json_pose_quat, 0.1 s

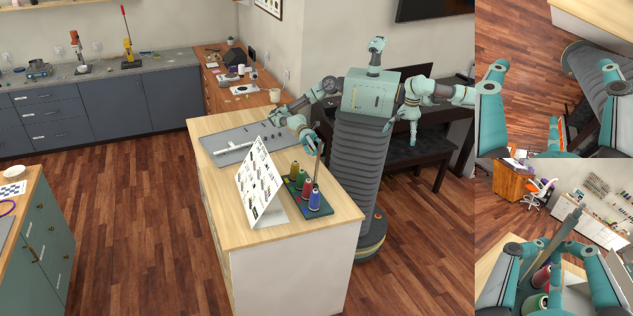R 532 -155 269, 72 67 -20, 68 -73 1, 8, tips 0 -16 146, 6 8 143, -5 8 142. L 404 206 377, 0 0 -100, 0 -100 0, 142, tips 0 82 147, 71 -41 147, -71 -41 147. Base. Camera 1945 140 1232, -73 -38 -57, -43 90 -5
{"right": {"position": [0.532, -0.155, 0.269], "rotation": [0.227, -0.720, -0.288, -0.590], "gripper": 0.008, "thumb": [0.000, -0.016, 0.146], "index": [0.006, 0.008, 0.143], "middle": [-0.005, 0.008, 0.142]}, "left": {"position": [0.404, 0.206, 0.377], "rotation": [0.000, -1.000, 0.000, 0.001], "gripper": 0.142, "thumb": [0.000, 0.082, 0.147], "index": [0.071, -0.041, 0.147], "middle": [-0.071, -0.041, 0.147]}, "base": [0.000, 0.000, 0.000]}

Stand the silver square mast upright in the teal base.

{"right": {"position": [0.531, -0.155, 0.262], "rotation": [0.239, -0.709, -0.293, -0.595], "gripper": 0.000, "thumb": [0.000, 0.004, 0.134], "index": [-0.009, -0.005, 0.130], "middle": [0.009, -0.006, 0.129]}, "left": {"rotation": [0.001, -1.000, 0.000, 0.001]}}
